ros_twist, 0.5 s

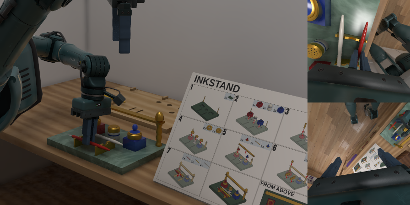R 332 -117 401, 0 0 -100, 0 100 0, 110. L 282 205 53, -11 -10 -99, -75 -65 14, 8. Base. Camera 213 -1132 613, 17 93 -32, 98 -17 3

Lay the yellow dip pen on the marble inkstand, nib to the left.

right_twist: {linear: {x: 0.000, y: 0.000, z: 0.000}, angular: {x: 0.00, y: 0.00, z: 0.00}}
right_gripper: {position: 0.110}
left_twist: {linear: {x: 0.001, y: 0.001, z: 0.009}, angular: {x: 0.00, y: 0.00, z: 0.01}}
left_gripper: {position: 0.018}
cmd_vel: {linear: {x: 0.000, y: 0.000}, angular: {z: 0.000}}
